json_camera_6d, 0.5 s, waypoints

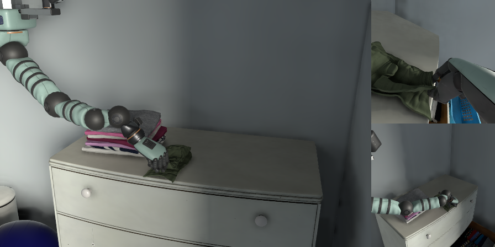R -92 162 1293, 10 86 49, 92 11 -37, 0, tips 14 38 124, 21 57 125, 5 45 65, -12 42 58, -28 40 52. Base. Camera 1447, 1 -95 -32
{"arm": {"position": [-0.092, 0.162, 1.293], "rotation": [0.376, -0.490, 0.786, 0.922, 0.110, -0.372], "gripper": 0.000, "thumb": [0.014, 0.038, 0.124], "index": [0.021, 0.057, 0.125], "middle": [0.005, 0.045, 0.065], "ring": [-0.012, 0.042, 0.058], "little": [-0.028, 0.040, 0.052]}, "base": [0.000, 0.000, 0.000]}

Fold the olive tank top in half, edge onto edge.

{"arm": {"position": [-0.093, 0.167, 1.292], "rotation": [0.380, -0.484, 0.789, 0.922, 0.125, -0.367], "gripper": 0.009, "thumb": [0.015, 0.025, 0.125], "index": [0.022, 0.069, 0.126], "middle": [0.005, 0.044, 0.070], "ring": [-0.012, 0.041, 0.063], "little": [-0.027, 0.038, 0.057]}, "base": [0.000, 0.000, 0.000]}
